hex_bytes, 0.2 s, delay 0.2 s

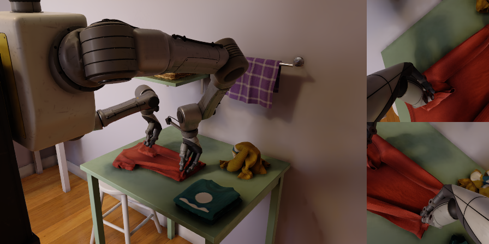R 2 629 1096, -32 87 -39, 55 50 67, 0, tips 17 44 135, 27 54 136, 6 53 135, -11 51 131. L -158 613 1292, -31 87 -38, -56 -49 -67, 0, tips 18 -46 134, 25 -57 136, 6 -55 135, -11 -56 132. Base. Camera 662, 0 36 93, 100 0 0

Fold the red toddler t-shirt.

8017FB7FF800800800FE88008008008008008008008008008008008008019467EB8ED7FF8078DC7F88257F37E27DB7F37FA7CE7EA8008277F3800800800
